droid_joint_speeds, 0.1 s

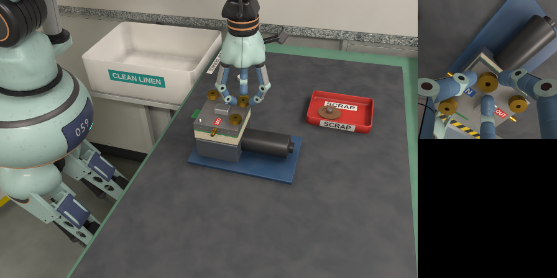R joints 2 24 99 1 48 81, 489 -16 145, 0 0 -100, 12 -99 0, 30, tips 0 -23 147, 20 12 146, -20 12 147. Torso joints 258. Base. Camera 595 -674 603, -21 73 -66, 97 23 -6

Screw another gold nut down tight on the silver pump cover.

[0.00, 0.00, 0.00, 0.01, 0.01, -2.06, 0.79, 0.000, 0.000, 0.000, 0.000, 0.000, 0.000, 0.000, 0.000, 0.000, 0.000, 0.000, 0.000, 0.00]
